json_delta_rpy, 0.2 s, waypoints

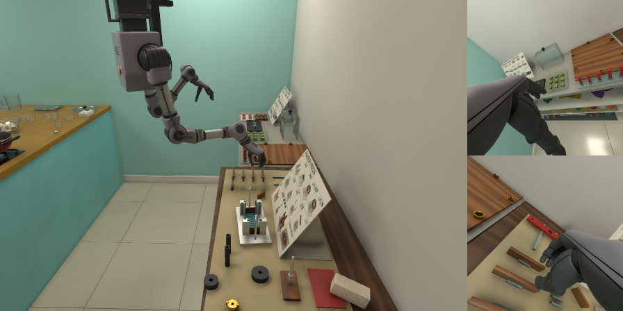R 498 -327 101, -1 -2 -100, 82 -58 1, 26, tips 15 26 124, 22 68 126, 5 67 125, -11 40 66, -27 38 59. L 450 280 335, 0 0 -100, -100 0 0, 96, tips 15 12 123, 26 -105 124, 5 -106 125, -16 -106 122, -40 -102 103. Base. Camera -254 -1506 788, 42 81 -41, 89 -46 0

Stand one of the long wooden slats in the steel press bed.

{"right": {"position": {"x": -0.6, "y": 28.8, "z": -11.0}, "rotation": {"roll": 1.3, "pitch": -0.7, "yaw": 5.0}, "grip": 0.28, "thumb": {"thumb_x": -0.1, "thumb_y": 0.1, "thumb_z": 0.0}, "index": {"index_x": 0.4, "index_y": 0.1, "index_z": 0.1}, "middle": {"middle_x": 0.0, "middle_y": 0.9, "middle_z": -0.1}, "ring": {"ring_x": -0.2, "ring_y": 0.0, "ring_z": 0.1}, "little": {"little_x": -0.1, "little_y": 0.0, "little_z": -0.3}}, "left": {"position": {"x": -0.2, "y": -0.2, "z": -0.5}, "rotation": {"roll": -0.1, "pitch": 0.0, "yaw": 0.0}}, "base": {"forward": 0.4, "left": -0.2, "turn_left": 0.0}}
